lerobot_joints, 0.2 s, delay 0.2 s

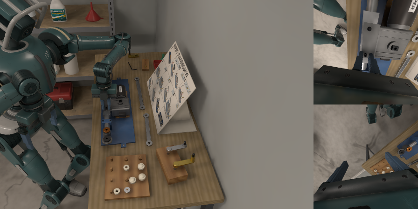R joints 113 63 -80 120 -64 111 -118, 339 -261 257, -1 -1 -100, 0 100 -1, 110. L joints 86 40 -85 124 88 -94 18, 352 119 81, 0 0 -100, 91 41 0, 17. Torso joints 373. Base. Camera 897 -712 928, -25 72 -65, 93 36 4
{"right_j1.pos": 113.2, "right_j2.pos": 63.2, "right_j3.pos": -80.3, "right_j4.pos": 119.6, "right_j5.pos": -64.5, "right_j6.pos": 110.8, "right_j7.pos": -117.9, "right_grip.pos": 100, "left_j1.pos": 85.6, "left_j2.pos": 40.1, "left_j3.pos": -85.1, "left_j4.pos": 124.0, "left_j5.pos": 88.3, "left_j6.pos": -93.8, "left_j7.pos": 18.1, "left_grip.pos": 15, "t1.pos": 372.6, "forward.pos": 0.0, "left.pos": 0.0, "turn_left.pos": 0.0}

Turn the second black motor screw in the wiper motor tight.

{"right_j1.pos": 113.2, "right_j2.pos": 63.1, "right_j3.pos": -80.3, "right_j4.pos": 119.5, "right_j5.pos": -64.5, "right_j6.pos": 110.8, "right_j7.pos": -117.9, "right_grip.pos": 100, "left_j1.pos": 85.2, "left_j2.pos": 40.1, "left_j3.pos": -84.6, "left_j4.pos": 124.0, "left_j5.pos": 88.2, "left_j6.pos": -94.0, "left_j7.pos": 30.0, "left_grip.pos": 0, "t1.pos": 372.5, "forward.pos": 0.1, "left.pos": -0.1, "turn_left.pos": 0.0}
